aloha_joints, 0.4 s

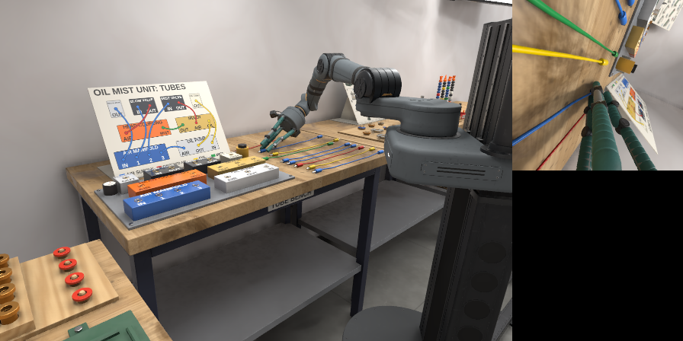R joints 32 27 74 64 19 102 36, 569 -264 842, 45 74 -50, -60 67 44, 23. Torso joints 714. Base. Camera 253 963 1184, 26 -91 -33, -96 -28 0
[0.552, 0.479, 1.287, 1.123, 0.336, 1.772, 0.623, 0.18, 0.714, 0.000, 0.000, 0.000]

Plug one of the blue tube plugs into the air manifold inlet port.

[0.560, 0.472, 1.305, 1.104, 0.337, 1.772, 0.621, 0.16, 0.714, 0.000, 0.000, 0.000]
